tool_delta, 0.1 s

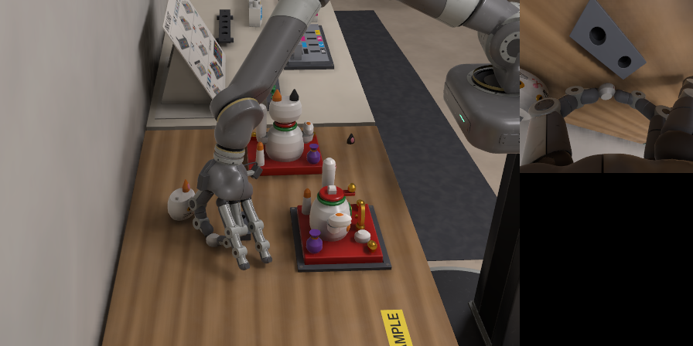R -96 892 1125, -18 96 -21, 67 -3 -74, 23, tips 0 -24 158, 30 124 157, 0 23 160, -30 124 157. Base. Camera 904, 0 54 84, 100 0 0

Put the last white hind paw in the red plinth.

R500500501500500500484t500503498i500493506m500496498r500495504 B500500500
